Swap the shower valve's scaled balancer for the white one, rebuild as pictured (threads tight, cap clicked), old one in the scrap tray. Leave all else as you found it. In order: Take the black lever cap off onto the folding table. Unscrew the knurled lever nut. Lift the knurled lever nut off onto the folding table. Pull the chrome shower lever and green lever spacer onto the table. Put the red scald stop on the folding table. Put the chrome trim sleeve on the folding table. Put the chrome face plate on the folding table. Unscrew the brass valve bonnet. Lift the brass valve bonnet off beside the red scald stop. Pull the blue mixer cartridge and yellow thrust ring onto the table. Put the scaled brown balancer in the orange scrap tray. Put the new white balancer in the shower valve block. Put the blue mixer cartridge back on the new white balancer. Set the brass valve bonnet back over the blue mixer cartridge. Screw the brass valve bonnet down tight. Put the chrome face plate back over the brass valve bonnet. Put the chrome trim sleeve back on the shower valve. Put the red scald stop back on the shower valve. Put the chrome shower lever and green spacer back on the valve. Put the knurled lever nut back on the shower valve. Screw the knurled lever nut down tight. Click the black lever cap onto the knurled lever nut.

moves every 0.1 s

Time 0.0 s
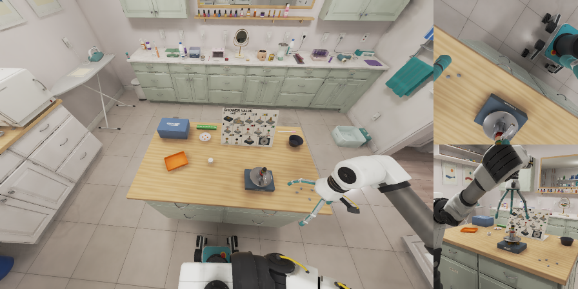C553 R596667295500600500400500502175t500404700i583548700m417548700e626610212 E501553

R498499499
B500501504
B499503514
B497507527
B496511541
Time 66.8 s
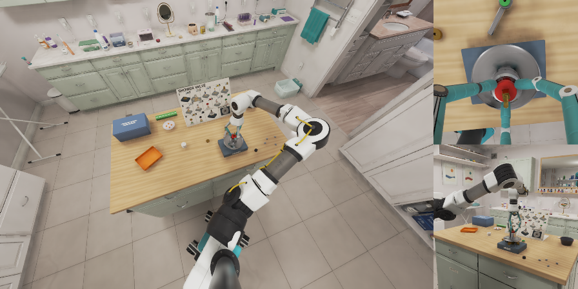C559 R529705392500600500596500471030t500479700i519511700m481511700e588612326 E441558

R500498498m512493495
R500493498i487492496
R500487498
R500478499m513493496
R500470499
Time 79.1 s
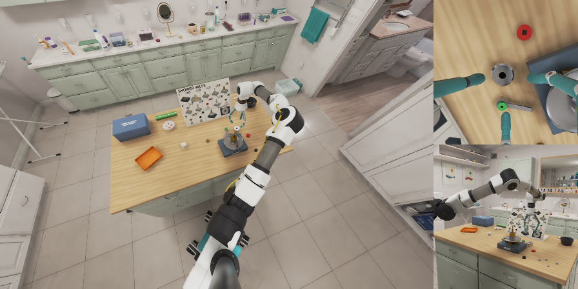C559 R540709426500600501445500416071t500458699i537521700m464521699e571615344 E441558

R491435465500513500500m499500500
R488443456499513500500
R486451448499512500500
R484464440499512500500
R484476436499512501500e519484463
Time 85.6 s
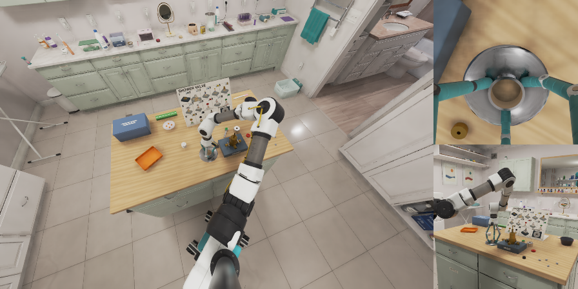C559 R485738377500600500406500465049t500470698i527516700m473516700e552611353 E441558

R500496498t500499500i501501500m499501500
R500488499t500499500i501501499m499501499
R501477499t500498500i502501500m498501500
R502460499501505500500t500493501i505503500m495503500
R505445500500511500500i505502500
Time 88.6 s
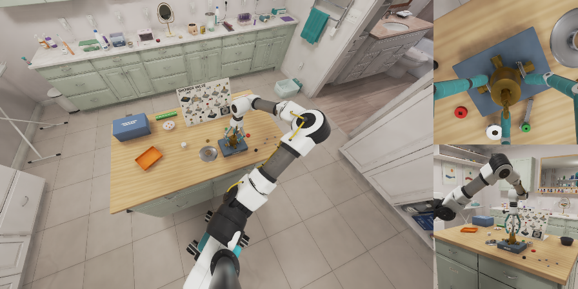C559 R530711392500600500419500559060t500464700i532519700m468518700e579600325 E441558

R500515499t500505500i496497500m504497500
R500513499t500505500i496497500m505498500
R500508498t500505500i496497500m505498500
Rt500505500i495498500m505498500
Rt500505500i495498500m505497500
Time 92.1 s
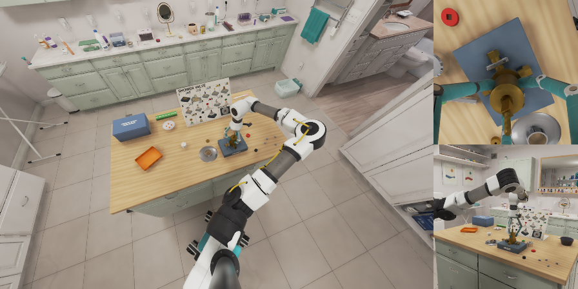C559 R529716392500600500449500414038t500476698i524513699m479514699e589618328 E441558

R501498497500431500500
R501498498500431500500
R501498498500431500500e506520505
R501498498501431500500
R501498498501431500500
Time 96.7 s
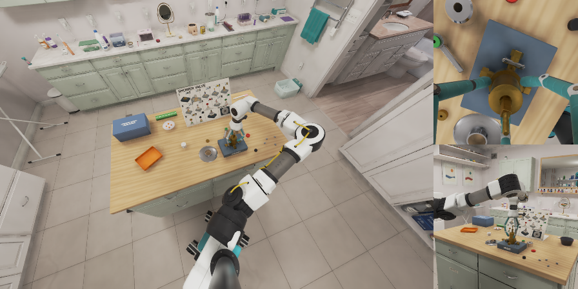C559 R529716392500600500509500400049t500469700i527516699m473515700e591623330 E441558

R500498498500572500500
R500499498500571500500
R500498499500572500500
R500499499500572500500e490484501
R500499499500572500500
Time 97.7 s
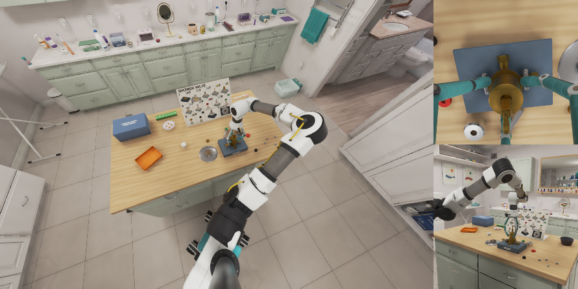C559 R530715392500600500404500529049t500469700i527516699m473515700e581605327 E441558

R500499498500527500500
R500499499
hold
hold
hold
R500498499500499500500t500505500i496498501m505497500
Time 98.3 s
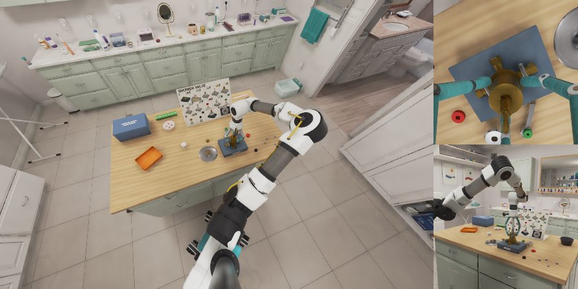C559 R530715392500600500419500559049t500469700i527516699m473515700e579602327 E441558

hold
Rt500505500i496498500m505497500
R500499498500499500500t500502499m502499499
Rt500509497i489493496m511494496
R500499498500498500500t500517495i479488493m521488493
R500498499500494500500t500522493i474484490m527484490
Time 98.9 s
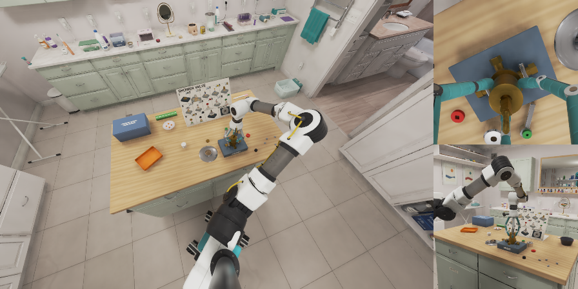C559 R530715392500600500418500557039t500474699i523514699m478513699e579603327 E441558

R500498499500486500500t500521494
R500498499500468500500
R500498498501449501500m526486490
R500498498501436501500e519528504
R500498498501431500500
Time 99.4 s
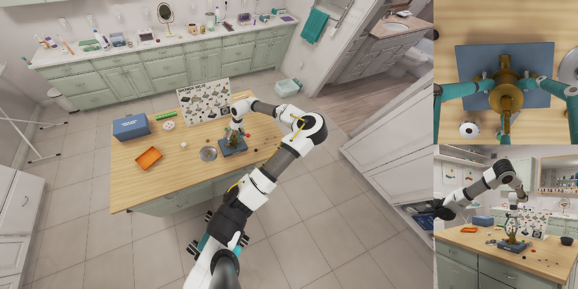C559 R530715392499600500401499512038t500474699i522514699m478512699e584608327 E441558

R500498498500429499500
R500498498500429499500
R500498498500429500500i476482491m527486490e512526505
R500498498501429500500
R500498498501429500500
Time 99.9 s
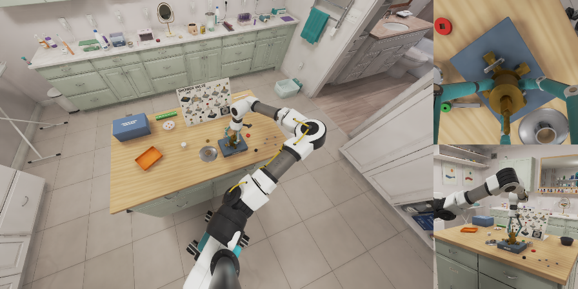C559 R530715392499600500438500422038t500475699i522514699m478512699e589617328 E441558

R500498498501429500500
R500498498500429500500
R501498499500429500500e507520505
R501498499501429500500
R501498499501429500500
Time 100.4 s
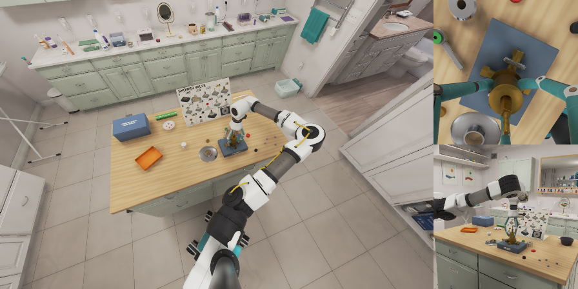C559 R529715392500600500534500406038t500475699i522514699m478512699e592625330 E441558

R501498498501429500500i477482491m527487490
R500498499501428500500e504517503
R500498499501428500500
R500498499501429500500
R500498499501429500500
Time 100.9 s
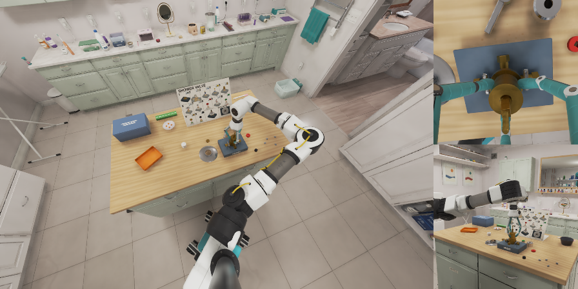C559 R530715392500600500598500480038t500474699i522514699m478512699e594630330 E441558

R500498499500429500500e503513503
R500498499500429500500
R500498499500429500500
R500498499501429500500
R500498499501429500500e502512502
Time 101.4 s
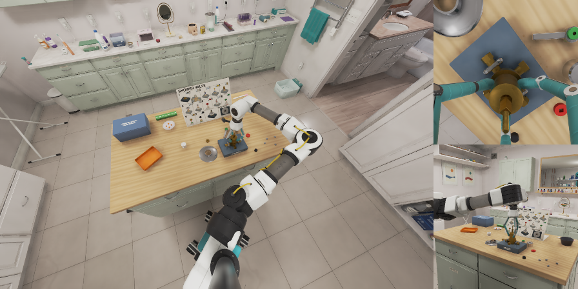C559 R530715392500600500569500573038t500474699i522514699m478512699e595634331 E441558

R500498499501429500500
R500498499500429500500
R500498499500429500500
R499498499500432500500e501511503
R499498499500451500500
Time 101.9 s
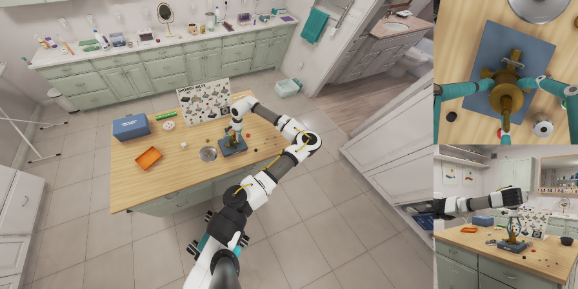C559 R530715392500600500475500597038t500474699i523514699m479513699e596638331 E441558

R499498499500473500500
hold
hold
hold
hold
R499498498500503500500t500510498i488490496m514493496
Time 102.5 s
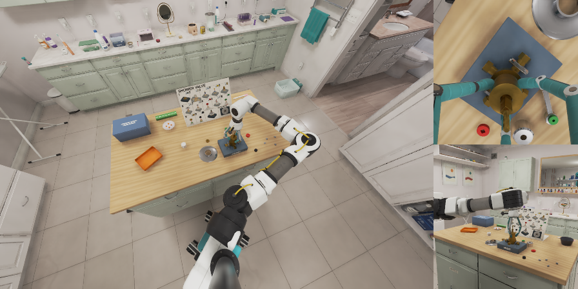C559 R529715392500600500453500588038t500474699i523513699m479513699e596639331 E441558

R499498498500509500500t500501500i500500501m500500501
R500498498500528500500t500499500i501501500m499500500
R500498498500548500500t500499500i501501500m499500500
R500499499500563500500t500498499i501502499m499500499
R500499499500570500500t500498500i501502500m499500500e498493500
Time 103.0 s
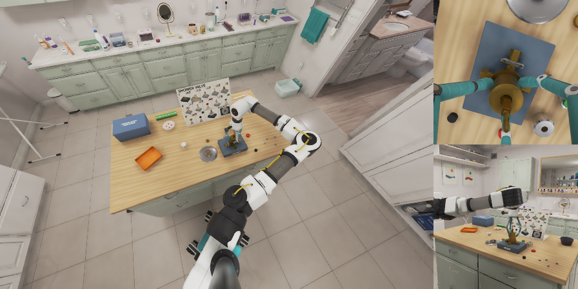C559 R529715392500600500486500599043t500472699i525514700m476514700e596637331 E441558

R500499499500571500500t500498500m499500500
R500498499500572500500t500499500i502501500m498500500
R500498499500572500500t500499500m498501500e498494500
R500498498500572500500m498501500
R500499499500572500500t500499501
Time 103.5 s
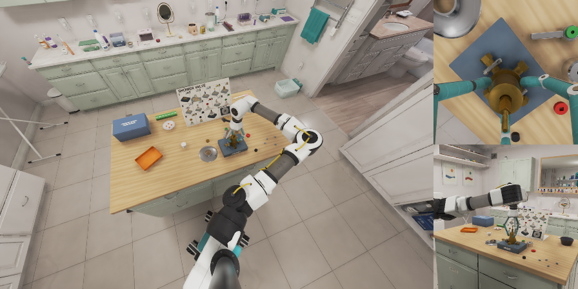C559 R530715392500600500583500556048t500470699i527516699m474515699e595634331 E441558

R500499499500572500500
R500499499500572500500e497493501
R500498498500572500500
R500498499500572501500
R500498498500572500500
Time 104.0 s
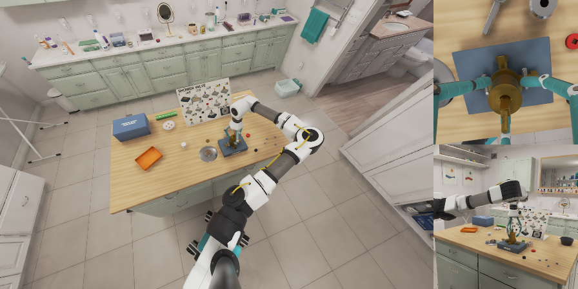C559 R530715392500600500594500467049t500469700i527516699m473515699e594629330 E441558

R500499498500572500500e496489500
R499499499500571500500
R499499499500571500500
R500499499500572500500
R500499498500572500500e493486499
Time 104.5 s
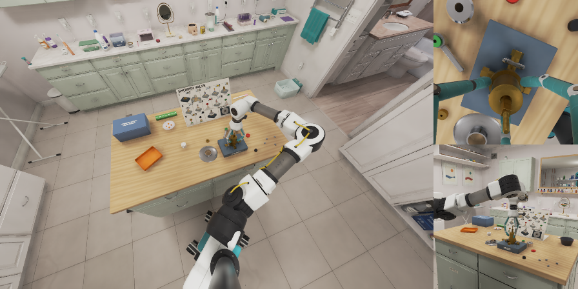C559 R529715392500600500510500400049t500469700i527516699m473515699e591623330 E441558

R500498498500572500500
R500498498500572500500
R500498499500572500500e491485500
R500499499500572500500
R499499499500572501500
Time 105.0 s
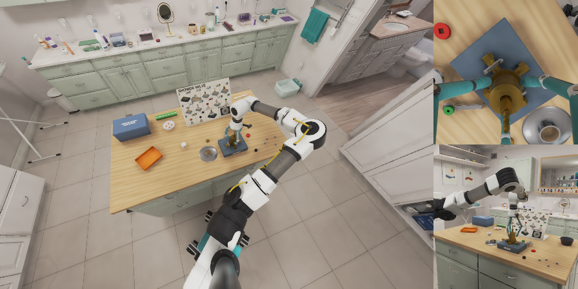C559 R530715392500600500419500441049t500469700i527516699m473515699e588615328 E441558

R500499499500572501500
R500498498500572500500e487481500
R500498498500571500500
R500498499500568500500
R500499499500549501500
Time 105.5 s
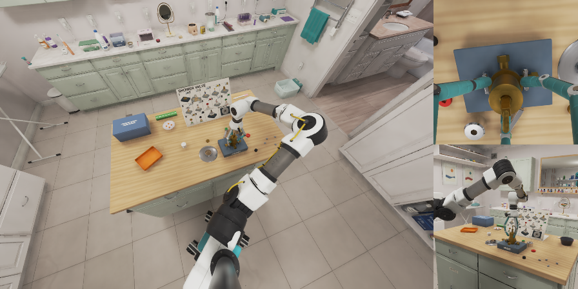C559 R530715392500600500407500538049t500469700i527516699m473515699e582606328 E441558

hold
hold
R501499499500502500500
hold
hold
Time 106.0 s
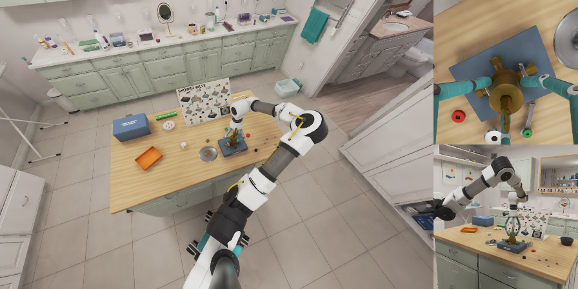C559 R530715392500600500419500558049t500469700i527516699m473515699e580603327 E441558

hold
R500498499500499500500t500505500i496497500m504498500
hold
Rt500505500m504498500
R500499498t500501500i499499500m501499500
Rt500509497i489494497m510494497
R500499498500498500500t500517495i479488493m520488493
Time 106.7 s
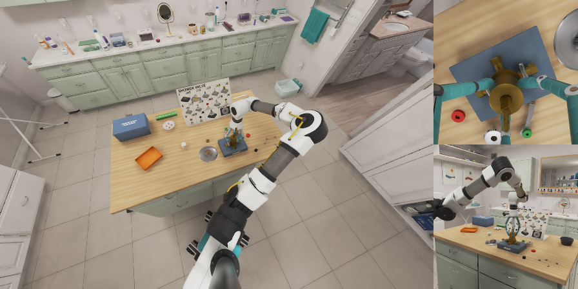C559 R530715392500600500418500558040t500474699i523514699m477513699e580603327 E441558

R500499499500494500500t500521493i474484490m526485490
R500498499500485500500
R500498499501467500500
R500498499501449500500m525487491
R500498498501436500500i476483491e518527504
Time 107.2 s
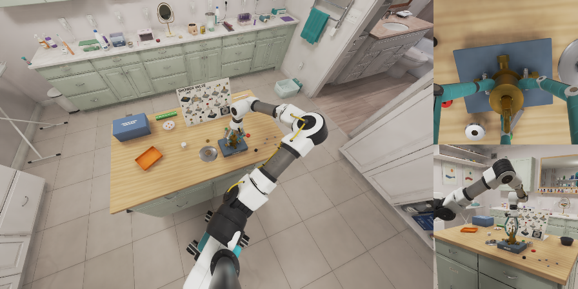C559 R530715392500600500402500521038t500475698i522515699m478513699e583606327 E441558

R500498499500431500500
R499498498500430500500
R499498498500429500500
R499498498501429500500
R500498498501429500500e510524505
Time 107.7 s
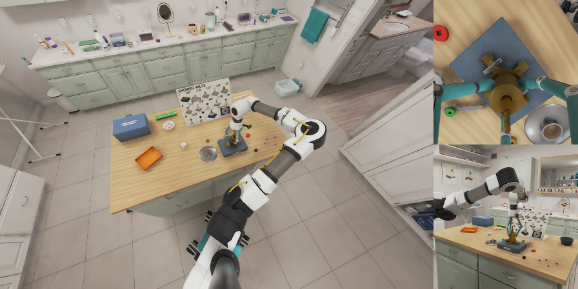C559 R530715392499600500430500428038t500475698i522514699m478513699e589616328 E441558

R500498498501429500500
R500498498501429499500
R500498498501429499500
R500498498501429500500i477482491m526487491e506519504
R500498498500429500500
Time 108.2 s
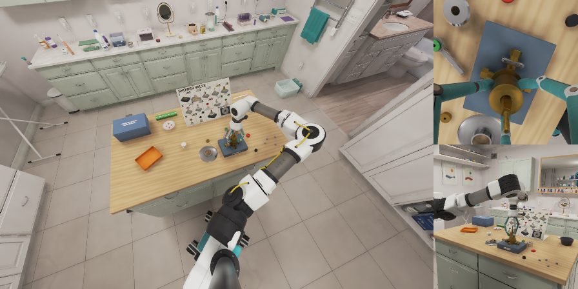C559 R530715392500600500524500403038t500475698i522514699m478513699e592624329 E441558

R501498498500429500500
R501498499501429500500
R501498499501429500500e504516503
R501498499501428500500
R501498499501428500500
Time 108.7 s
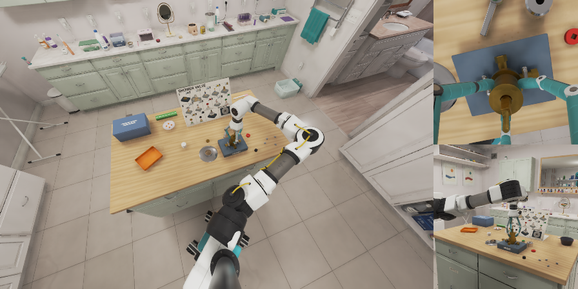C559 R530715392500600500595500470038t500475698i523514699m478513699e594630330 E441558

R501498499500429500500
R500498499500429500500e503514503
R500498499500429500500
R500498499501429500500
R500498499501429500500
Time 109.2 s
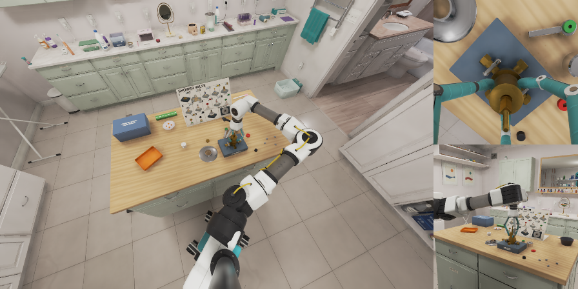C559 R530715392500600500576500566038t500475698i523513699m478513699e595634331 E441558

R500498499501429500500e502512502
R500498499500429500500
R500498500500429500500
R500498499500429500500
R499498499500432500500
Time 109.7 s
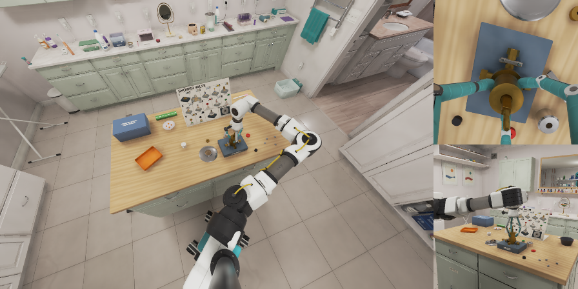C559 R530715392500600500494500600038t500475698i523513699m479513699e596638331 E441558

R499498499500451500500e500508503
R499498499500473500500
hold
hold
hold
hold
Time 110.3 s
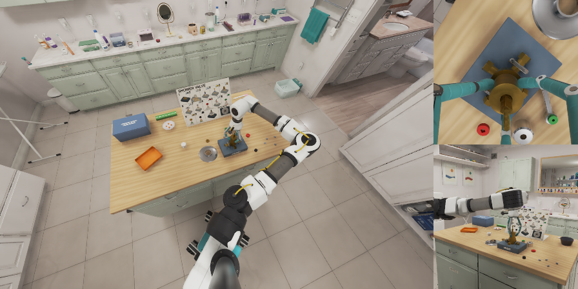C559 R530715392500600500453500588038t500475698i523513699m479513699e596639331 E441558

R499498498500503500500t500510498i487491496m513493496
R499498498500509500500t500501500i500500501m500500501
R499498498500526500500t500499500i501501500m499500500
R500498498500543500500t500499500i501501500m499500500
R500499499500557500500t500498499i501501499m499500499e498496501
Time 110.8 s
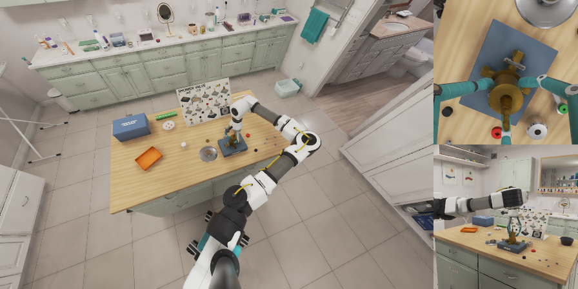C559 R529715392500600500483500598043t500472699i525514699m476515699e596638331 E441558

R500499499500562500500t500498500i502501500m499500500
R500499499500564500500
R500499499500564500500m499500500
R500499499500565500500m499501500e498494500
R500499499500565500500t500499500m498501500
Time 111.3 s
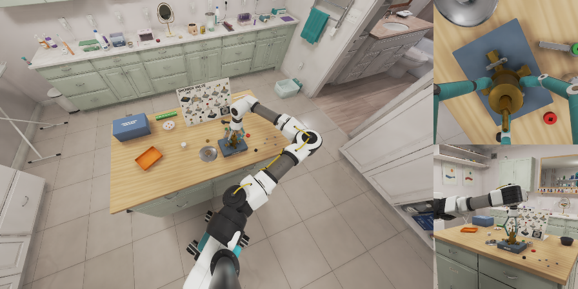C559 R530715392500600500568500574046t500470699i526515699m475515699e595635331 E441558

R500498499500565500500
R500498498500564500500i501501500
R500498498500564500500m499500500e498494500
R500499498500564500500t500499500
R500499499500564501500
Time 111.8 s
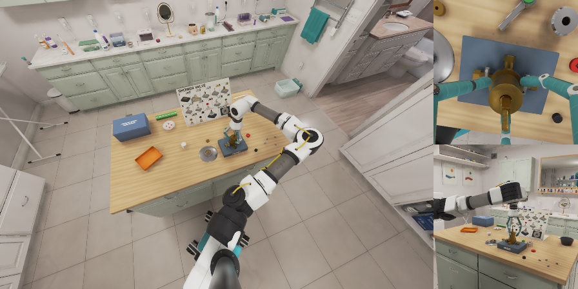C559 R530715392500600500600500490049t500469699i527516699m473515699e594632330 E441558

R500499499500561500500
R500499499500544500500
R499499498500524500500
R500499499
hold
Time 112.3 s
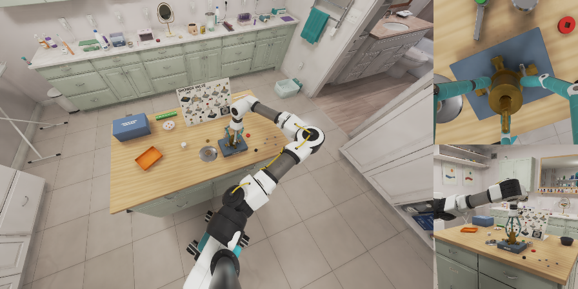C559 R530715392500600500584500445049t500469699i527516699m473515699e594628330 E441558

hold
hold
Rt500504500i496498500m504498500
R500498498500499500500
Ri496498500m504498500
Rt500499500i496498500m499500500
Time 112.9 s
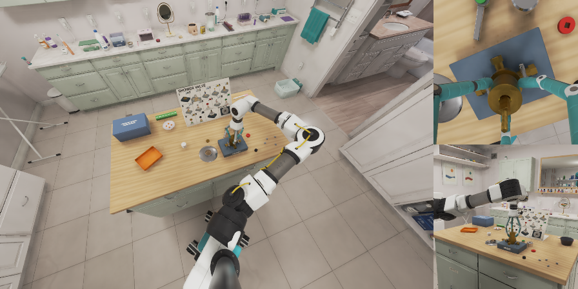C559 R530715392500600500584500446043t500471699i523514699m476514700e594628330 E441558

R499499499t500506499i492495498m509495498
Rt500514496i483490494m518489494
R499499499t500521494i475485490m527485490
R500498499500499500500
R500498499501494500500t500518495m525484491
R500498498501486500500e502506501
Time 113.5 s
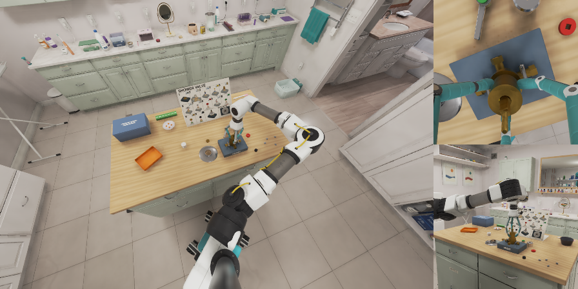C559 R530715392500600500586500449038t500474698i521513699m477513699e594628330 E441558

R500498498501470500500
R499498498500454500500
R499498498500443500500
R499498498500439500500e502513503
R500498498500438500500
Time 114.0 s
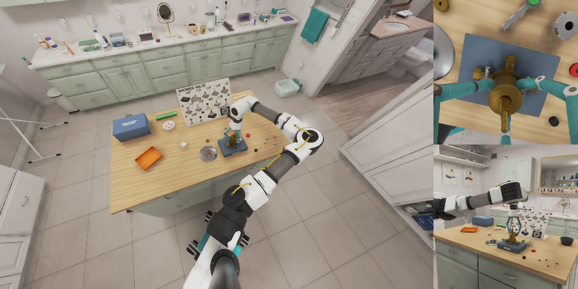C559 R530715392500600500599500515038t500474698i521513699m478513699e594631330 E441558

R500498498500437500500
R500498498500437500500
R500498498501437500500e502511502
R500498498501437500500m525486491
R500498498501437500500
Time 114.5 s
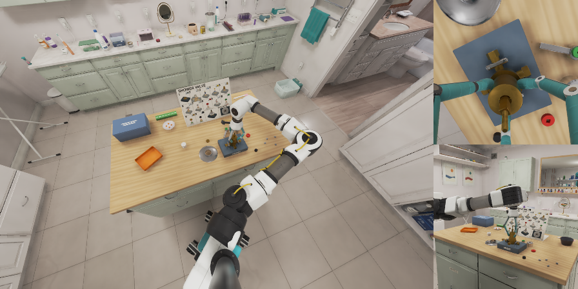C559 R530715392500600500549500587038t500474698i521513699m478513699e595636331 E441558

R500498498500437500500
R500498499500437500500
R500498499500437500500e501510503
R500497499500441500500
R500495498500457500500
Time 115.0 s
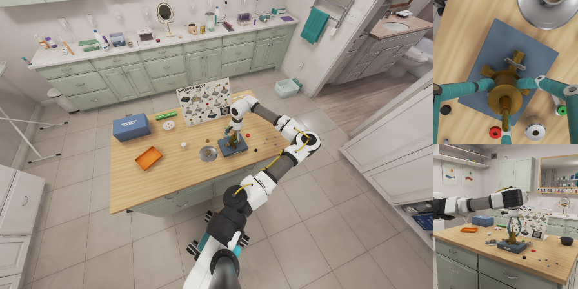C559 R529715392500600500464500593038t500474698i522512699m478514699e596639331 E441558

R500493498
R500493498
hold
R500496499
Ri475487491m525484490
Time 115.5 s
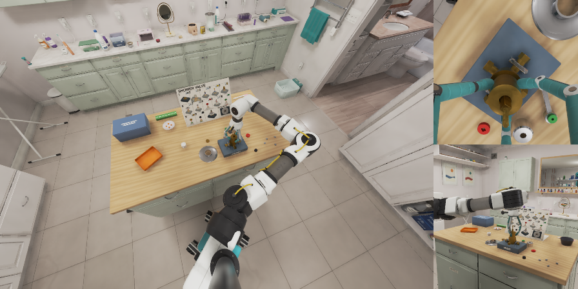C559 R529714392500600500453500588038t500474698i522512699m478514699e596639331 E441558

hold
R500497498
hold
R500495498
R500489499i477486492m525485491
R500480499
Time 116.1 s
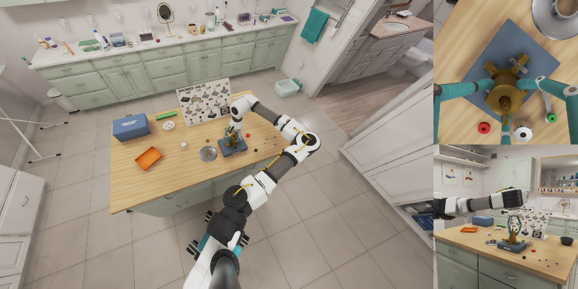C559 R529713392500600500453500588038t500474698i521513699m478513699e596639331 E441558

R500467499
R500457498
R500450498e497498503
R500448498t500517496i477487492m524485491e496500505
R500447498e494499507
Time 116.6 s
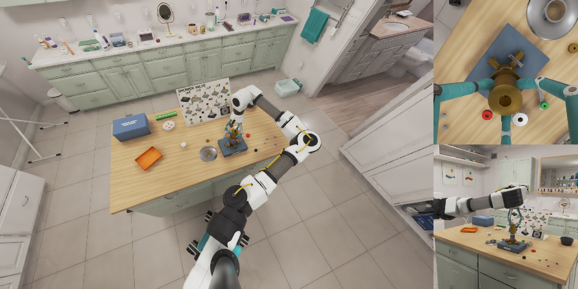C559 R530696392500600500453500588038t500474698i521513699m478513699e595637332 E441558

R502449498e494489504
R511457500500505500500e497480496
R524469503500511500500e504481487
R541485507500516500500e510486480
R554500511500517500500
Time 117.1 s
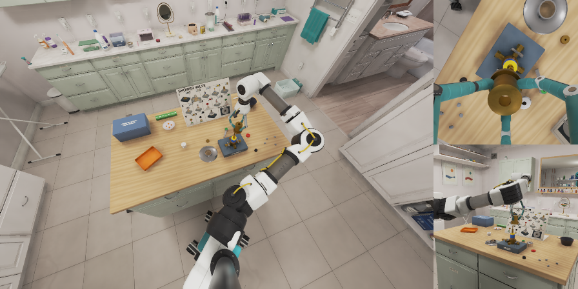C559 R536681393500600500461500592038t500474698i521513699m478513699e595631329 E441558

R559516512500518500500
R558529511501518500500
R552540510501518499500
R545548508501517499500
R536554507500517499500
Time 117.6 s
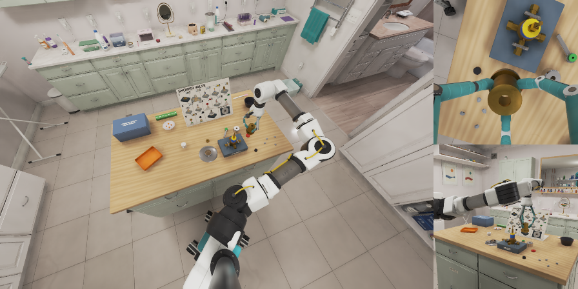C559 R557692398500600500484500599038t500474699i521513699m478513699e601632319 E441558

R529558505500517500500
R521559503500518500500e505518500
R515556502500518500500e504518501
R509551501501518500500e502517504
R505544500501517499500
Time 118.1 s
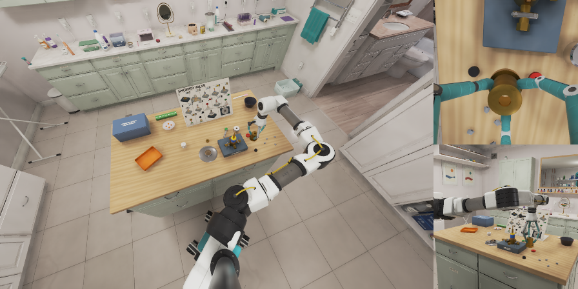C559 R568718400500600500512500599038t500474699i521513699m478513699e604638317 E441558

R501536499501517500500
R500529498500516500500
R500521499500512500500
R500514499
R499506499
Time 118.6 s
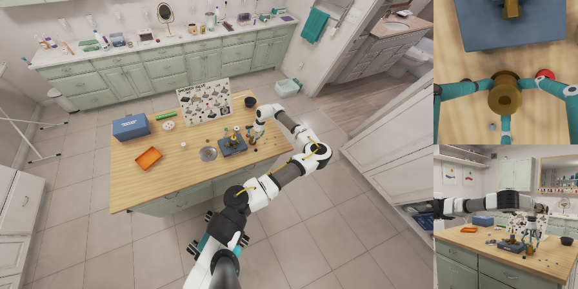C559 R569731400500600500531500595038t500474699i521513699m478513699e604641318 E441558

hold
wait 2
R500498499
hold
Rt500509498i489494497m512493497
R499498499500501500500t500499500i500500501m500500501
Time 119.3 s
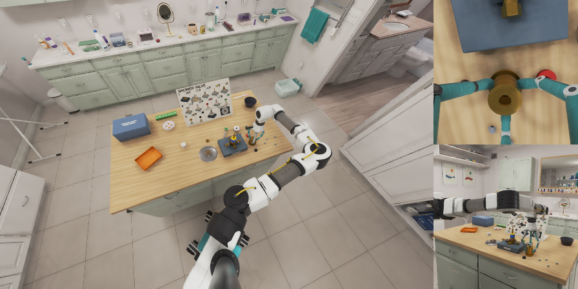C559 R569732400500600500531500595039t500473699i522513699m477513699e604641318 E441558

Ri501500500m499500500
Rt500498500i501501500m499501500
R499495499t500498500i501501499m499501499
R499490498t500498500i502501500m498501500
R500480498500499500500t500495500i506503500m495502500
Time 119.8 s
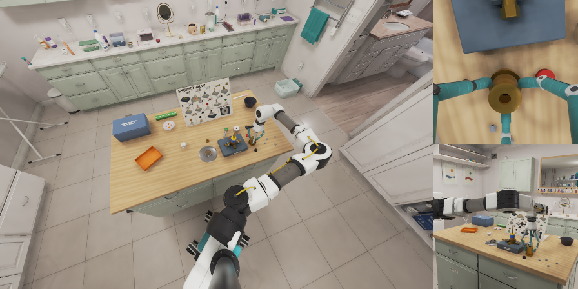C559 R568731400500600500532500595046t500470699i524514699m475515699e604640319 E441558

R500470498m495502500e500498499
R498457499t500497501
R494444498500501500500t500499501i502501500
R487435496
R478432494
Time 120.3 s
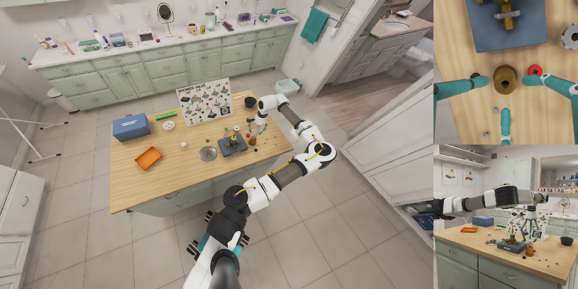C559 R566711400500600500532500595055t500466700i529517699m470517699e604636317 E441558

R467436491500501500500e491487510
R456443489e488488515
R447453487500502500500e486491520
R439463486
R436476485499502500500
